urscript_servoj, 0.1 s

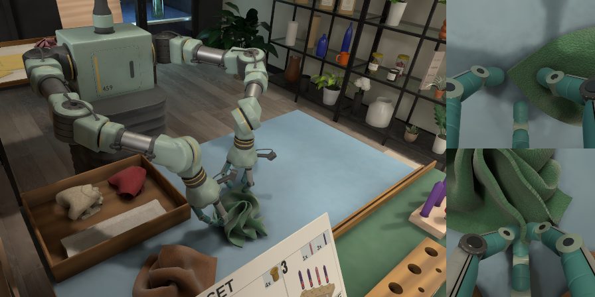R joints 88 8 -97 52 -100 68 -104, 686 14 43, 24 35 -91, 62 -77 -14, 2, tips 0 -8 148, 10 6 149, -7 4 149. L joints 94 28 -108 80 -110 90 15, 579 179 20, 1 0 -100, 99 -15 1, 40, tips 0 28 147, 25 -14 146, -24 -14 147. Torso joints 284. Base. Camera 1206 -419 712, -65 54 -54, 61 79 6
servoj([1.5368, 0.1455, -1.6937, 0.9145, -1.7444, 1.1948, -1.8117]) # right
rq_move(251) # right
set_thumb([0.000, -0.008, 0.148]) # right
set_index([0.010, 0.006, 0.149]) # right
set_middle([-0.007, 0.004, 0.149]) # right
servoj([1.6489, 0.4957, -1.8774, 1.3916, -1.9244, 1.5630, 0.2663]) # left
rq_move(183) # left
set_thumb([0.000, 0.028, 0.147]) # left
set_index([0.025, -0.014, 0.146]) # left
set_middle([-0.024, -0.014, 0.147]) # left
set_torso([0.284])
set_base([0.000, 0.000, 0.0000])

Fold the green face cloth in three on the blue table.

rq_move(221) # right
set_thumb([0.000, 0.013, 0.136]) # right
set_index([-0.015, -0.009, 0.131]) # right
set_middle([0.019, -0.011, 0.130]) # right
servoj([1.6442, 0.4950, -1.8777, 1.3900, -1.9260, 1.5591, 0.2678]) # left
set_base([0.000, 0.000, -0.0001])
